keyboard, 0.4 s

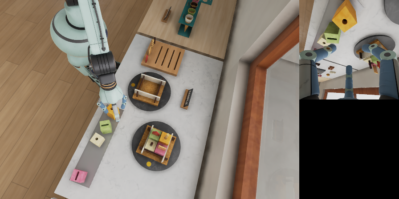R -98 751 270, 10 92 -37, 97 -16 -16, 68, tips 0 -42 147, 36 21 147, -36 21 147. Base. Camera 1734, 6 91 41, 100 -7 0

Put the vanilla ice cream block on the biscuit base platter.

> a37 f10 s43 k4 q26 j23
